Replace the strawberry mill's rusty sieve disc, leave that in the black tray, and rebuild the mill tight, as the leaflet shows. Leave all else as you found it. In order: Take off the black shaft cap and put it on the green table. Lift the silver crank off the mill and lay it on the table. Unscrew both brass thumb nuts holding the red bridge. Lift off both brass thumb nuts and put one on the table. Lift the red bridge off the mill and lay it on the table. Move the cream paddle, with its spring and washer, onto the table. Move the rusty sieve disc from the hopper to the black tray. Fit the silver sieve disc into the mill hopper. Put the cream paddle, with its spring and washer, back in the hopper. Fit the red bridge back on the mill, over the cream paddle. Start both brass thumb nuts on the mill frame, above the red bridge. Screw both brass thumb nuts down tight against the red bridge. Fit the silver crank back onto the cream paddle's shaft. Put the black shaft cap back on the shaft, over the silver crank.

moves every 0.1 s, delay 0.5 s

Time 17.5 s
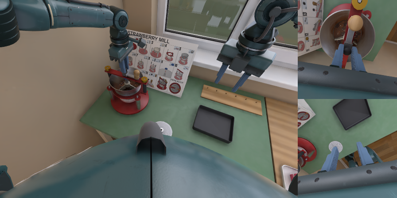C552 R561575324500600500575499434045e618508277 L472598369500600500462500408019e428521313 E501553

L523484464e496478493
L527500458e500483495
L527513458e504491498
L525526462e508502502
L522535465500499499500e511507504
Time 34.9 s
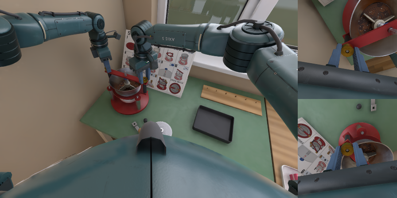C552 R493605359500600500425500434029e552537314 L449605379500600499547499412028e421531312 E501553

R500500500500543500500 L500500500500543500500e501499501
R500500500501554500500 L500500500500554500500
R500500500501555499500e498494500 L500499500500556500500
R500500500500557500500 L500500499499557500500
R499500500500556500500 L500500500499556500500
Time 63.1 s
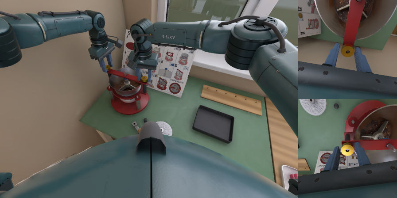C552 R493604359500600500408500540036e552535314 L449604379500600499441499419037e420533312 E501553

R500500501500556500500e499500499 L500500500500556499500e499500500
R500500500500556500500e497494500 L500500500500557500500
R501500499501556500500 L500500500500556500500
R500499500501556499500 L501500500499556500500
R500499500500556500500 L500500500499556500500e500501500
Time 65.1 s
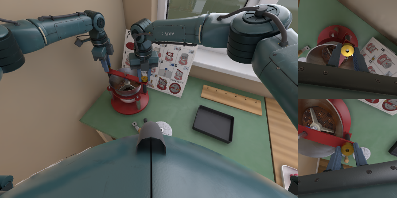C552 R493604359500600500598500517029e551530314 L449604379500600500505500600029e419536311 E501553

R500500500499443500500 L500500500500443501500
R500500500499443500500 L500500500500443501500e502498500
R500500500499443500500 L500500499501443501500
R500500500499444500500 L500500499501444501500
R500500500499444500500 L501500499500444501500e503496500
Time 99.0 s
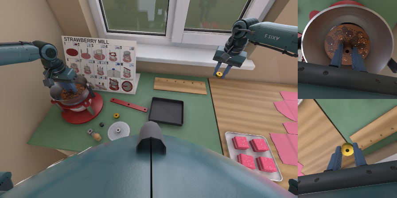C552 R583606370500600500412500548027e604535299 L406619355500600500401500511021e385533289 E501553

L555474495503500500500e511483509
L562490494503500500500e517490516
L565504493502500499500e522495521
L566509494503500499500e526498524
L565515493503500499500e529501525
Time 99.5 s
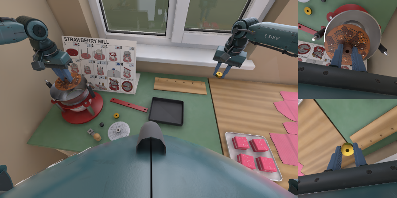C552 R583606370500600500412500548027e604535299 L412597354500600502401500511021e383526286 E501553

L563518494504500499500e533504526
L563522494504500499500e537506526
L562523494504500499500e541508525
L561524494503500499500e544510523
L561525494503501499500e548513521
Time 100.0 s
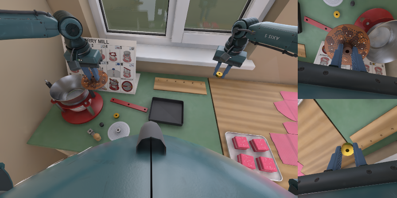C552 R583606370500600500412500548027e604535299 L445595351500600507401499510021e393520295 E501553

L560527494504501499500e551515518
L559529494504500499500
L558529495504500499500
L558530495
L555530495503500500500e554524500
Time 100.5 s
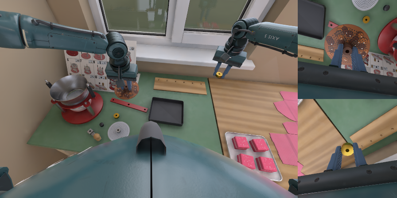C552 R583606370500600500412500548027e604535299 L478607348501599513401500510021e413524308 E501553

L550530495503500500500
L538525496
L525520498501500499500
L512511500
L503504500501500500500
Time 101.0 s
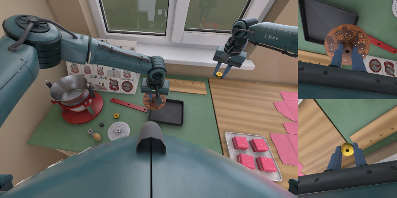C552 R583606370500600500412500548027e604535299 L509623345502598518401500511021e441535315 E501553

hold
hold
L500499501
hold
L500504502500502500500
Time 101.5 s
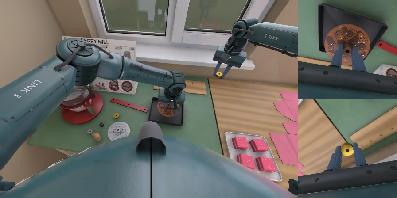C552 R583606370500600500412500548027e604535299 L524634343502598520401500510021e459546313 E501553

L499512504500506500500
L499520506500508500500
L499525505500507500500
L499527503500504500500e507517495
L499526501e506518494
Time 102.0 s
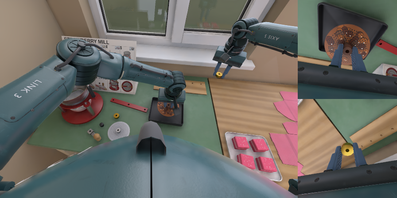C552 R583606370500600500412500548027e604535299 L524634344502598521401500511021e459546313 E501553

L500521501e502519493
L501515500e501516494
L500509500
L500505499
hold
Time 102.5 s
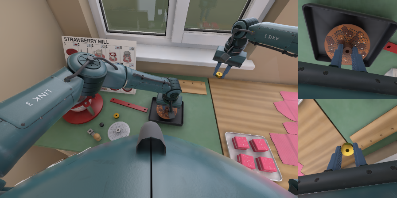C552 R583606370500600500412500548027e604535299 L524645346504598520402500521021e461553311 E501553

hold
L500500500500500500500
hold
hold
hold
L500500500500500500514
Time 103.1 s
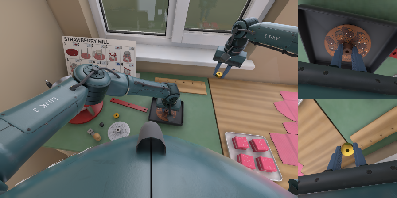C552 R583606370500600500412500548027e604535299 L524651346504598520402500521021e462559309 E501553

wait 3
L499495500500500500505
L497482499
L488474495499500500500
L470477486497500501500
L456485479496500501500e454478511
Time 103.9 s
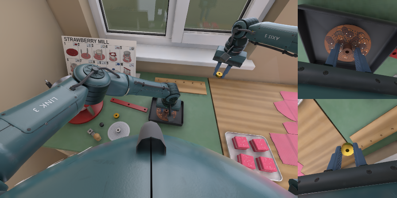C552 R583606370500600500412500548027e604535299 L524651346504598520402500521035e462559309 E501553

L448492475495500501500e450480507
L447497474494500501500e450485502
L447500473494500502500e453490498
L447501474494500502500e455491495
L446503474493500502500e455491492
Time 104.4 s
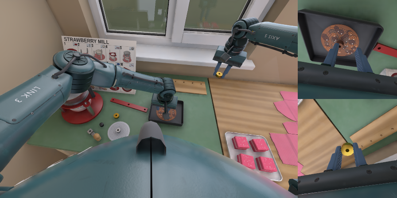C552 R583606370500600500412500548027e604535299 L516642342504598518402500521040e453553312 E501553

L447503474493500501500
L448504473494500501500
L452504476495500501500e456503481
L462503481e463506481
L473503487498500501500
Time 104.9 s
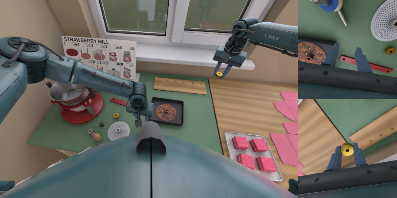C552 R583606370500600500412500548027e604535299 L485640328502600508402500521040e423544312 E501553

L487502494
hold
L500500500
hold
L499503501
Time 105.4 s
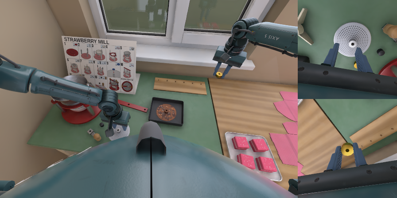C552 R583606370500600500412500548027e604535299 L465642317501600501402501521040e405544305 E501553

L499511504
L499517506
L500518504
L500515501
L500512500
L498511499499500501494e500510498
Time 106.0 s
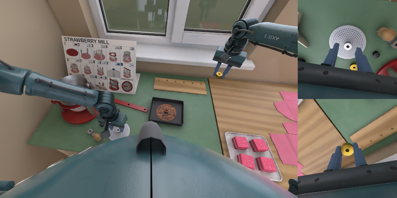C552 R583606370500600500412500548027e604535299 L462643316500600500402500521040e403545303 E501553

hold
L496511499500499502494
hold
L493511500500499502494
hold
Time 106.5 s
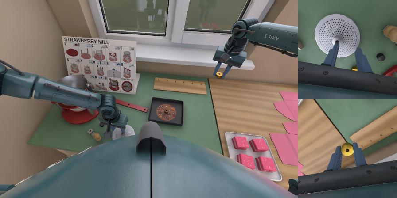C552 R583606370500600500412500548027e604535300 L463649318501600501402501522040e404549304 E501553

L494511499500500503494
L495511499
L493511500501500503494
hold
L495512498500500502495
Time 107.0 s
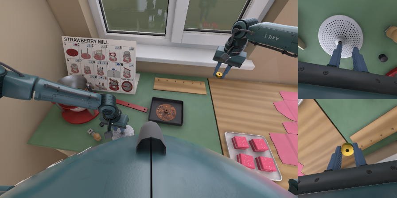C552 R583606370500600500412500548027e604535300 L463649318502600499402503521025e403550303 E501553

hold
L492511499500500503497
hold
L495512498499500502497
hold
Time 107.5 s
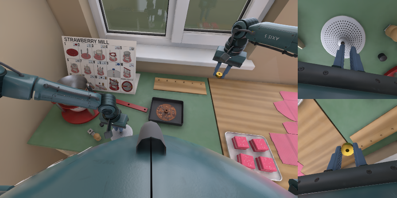C552 R583606370500600500412500548027e604535300 L463649319502600500402502521014e403550303 E501553

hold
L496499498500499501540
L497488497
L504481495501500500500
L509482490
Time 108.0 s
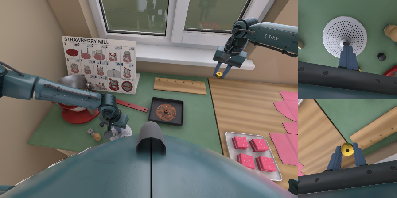C552 R583606370500600500412500548027e604535300 L463649319501600500402501522000e404550303 E501553

L507490492
hold
hold
hold
L498509498
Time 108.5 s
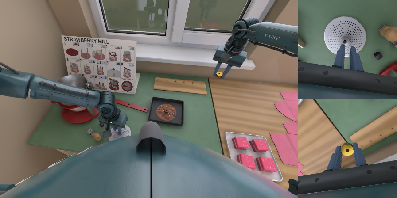C552 R583606370500600500412500548027e604535299 L463645317500600500402500521017e402547302 E501553

L497517497e504507501
L497520497
L499516499
L500513499
L500509500
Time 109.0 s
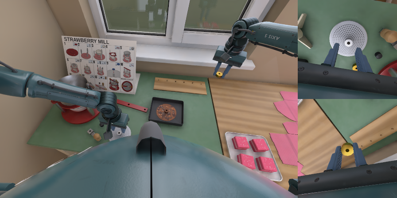C552 R583606370500600500412500548027e604535299 L465642315500600500402500521040e402547303 E501553

L500505500
hold
hold
L500500500500500500494
hold
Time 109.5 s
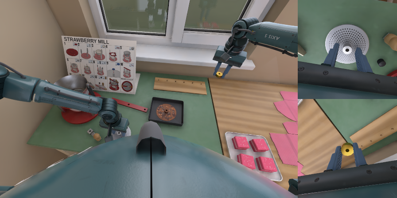C552 R583606370500600500412500548027e604535299 L464651314500600500402500521040e404551303 E501553

L500500500500500500494
hold
L500500500500500500494
hold
L500500500500500500494
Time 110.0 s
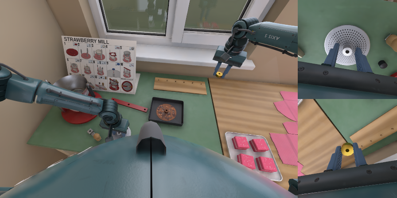C552 R583606370500600500412500548027e604535299 L464652314500600500402500521035e404552303 E501553

hold
L500500500500500500494
hold
hold
hold
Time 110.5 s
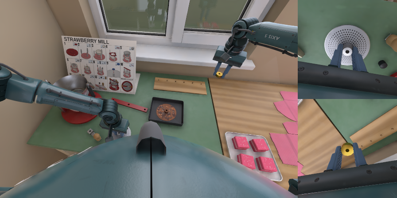C552 R583606370500600500412500548027e604535299 L464652314500600500402500521023e404552303 E501553

L500485500
L499469500
L495456501500499500500
L490451501e483468493
L484449502500498500500
L479451503
L473455505499498500500
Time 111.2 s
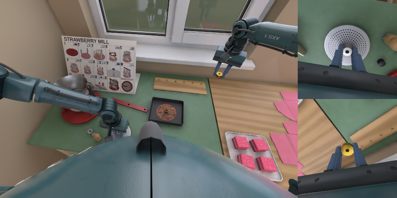C552 R583606370500600500412500548027e604535299 L464648314500600500402500521020e404551303 E501553

L467458508
L462465512500498501500
L459469516500498501500e475486469
L457475521500498500500e480490472
L457481525500498500500e485494477
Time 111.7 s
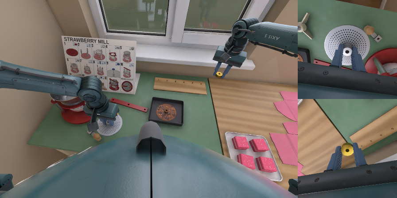C552 R583606370500600500412500548027e604535299 L456622315500600500402500519020e392535297 E501553

L457487529500498501500
L458491532500498501500
L460496536500498500500
L463500539500498500500
L468504542500498501500
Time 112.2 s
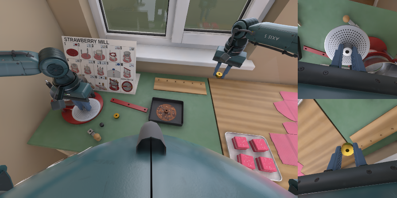C552 R583606370500600500412500548027e604535299 L435606323501600500401501515020e379527281 E501553

L472507542e514502521
L480510534e515501521
L487511526e512505516
L495508514e507505509
L499503505e503502504
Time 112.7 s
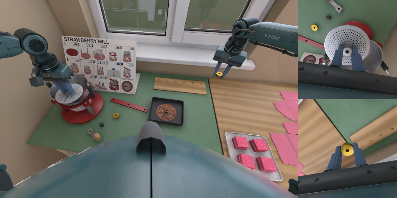C552 R583606370500600500412500548027e604535299 L414602341501600499401501512020e377527278 E501553

hold
hold
L500513499500499500500
L499526499
L499533499
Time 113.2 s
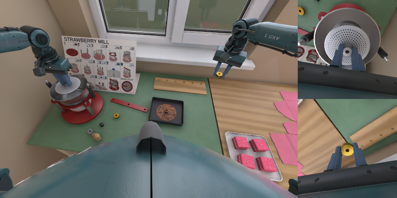C552 R583606370500600500412500548027e604535299 L406607355500600499401500511020e383529287 E501553

L500532500
L500527500
L500521500
L500515499e503504503
L500511499e503501503
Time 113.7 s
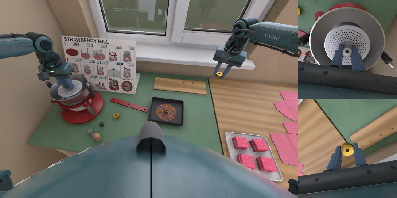C552 R583606370500600500412500548027e604535299 L406614355500600500401500510020e384531288 E501553

L500505500
L500502500
hold
hold
L500500500
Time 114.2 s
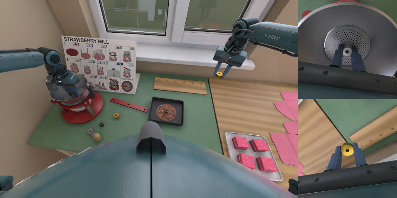C552 R583606370500600500412500548027e604535299 L406626354500600500401500510020e386537290 E501553

hold
hold
hold
L500500500500500500514
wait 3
L500495500
L500483500
L500471500500500500496
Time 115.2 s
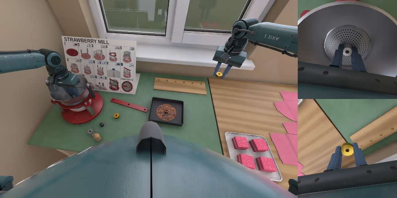C552 R583606370500600500412500548027e604535299 L406627355500600500401500510020e386538291 E501553

L500463500
L505464495
L517474481e490486487
L528485469e490487486
L535493463
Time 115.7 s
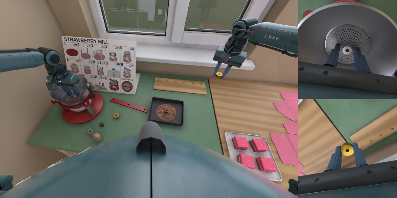C552 R583606370500600500412500548027e604535299 L406624355500600500401500510034e386536290 E501553

L539499464
L542502465
L544503467500499500500
L545504469e509497511
L546505470e513497516
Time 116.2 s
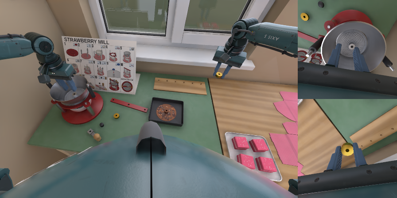C552 R583606370500600500412500548027e604535299 L412609348500600500401500510030e381529284 E501553

L546505472e517499520
L547506474e520501523
L549507476500499499500e527503527
L549507478e530503528
L549507480e536505529
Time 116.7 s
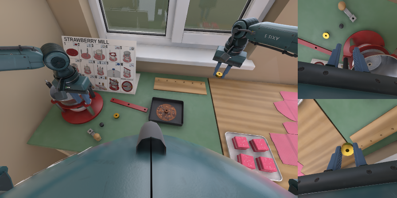C552 R583605370500600500412500548027e604535299 L437609328499600500400499509030e383527286 E501553

L550508482e541507529
L550509485e545509527
L551510487e546512524
L550511489e547514520
L546511491500499499500e546512516
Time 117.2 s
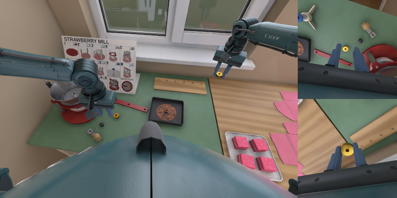C552 R583606370500600500412500548027e604535299 L460612317499600500400499509030e393528297 E501553

L537511495
L525509497
L512506499
hold
hold
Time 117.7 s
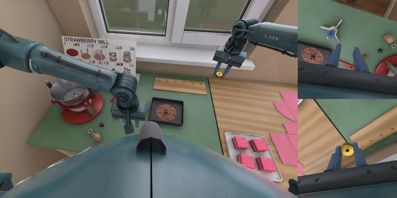C552 R583606370500600500412500548027e604535299 L486617309500600500400500509030e417533311 E501553

hold
hold
L499508500
L499517499
L499519499
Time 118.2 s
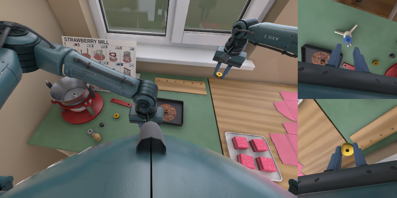C552 R583606370500600500412500548027e604535299 L498622307500600500400500508030e429537314 E501553

L500516500
L500512500
L500509500
L500505500
hold
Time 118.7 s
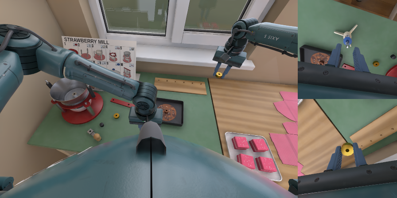C552 R583606370500600500412500548027e604535299 L497625307500600500400500508030e429539314 E501553

hold
L500500500500500500470
hold
hold
hold
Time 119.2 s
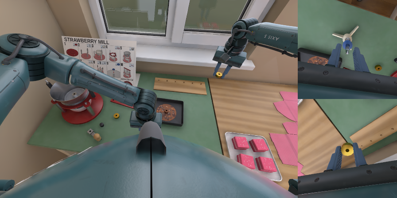C552 R583606370500600500412500548027e604535299 L497631307500600500400500508030e430543314 E501553

hold
hold
hold
hold
L494485500
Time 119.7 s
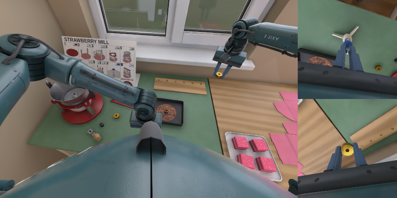C552 R583606370500600500412500548027e604535299 L497631307500600500400500508007e430543314 E501553

L486470501e483478498
L472460504e467469494
L459457507e456466487
L451457510e447468479
L448458513
L447459515499501501500
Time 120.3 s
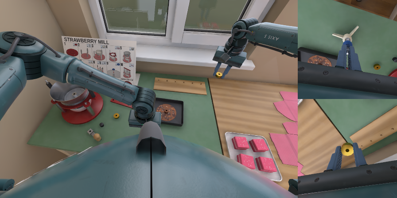C552 R583606370500600500412500548027e604535299 L496627307500600500400500508006e429542313 E501553

L447460518
L447462521
L447463523
L447465526
L447467529500501501500
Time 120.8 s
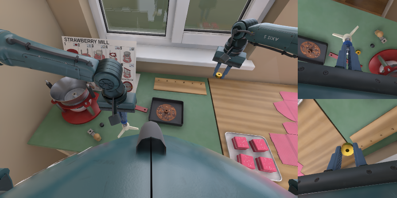C552 R583606370500600500412500548027e604536299 L473605312501600500400501508006e405526305 E501553

L447470532e484495476
L448472534e490495483
L448476538e495497491
L449483541500501501500e500499500
L451496544e505501508
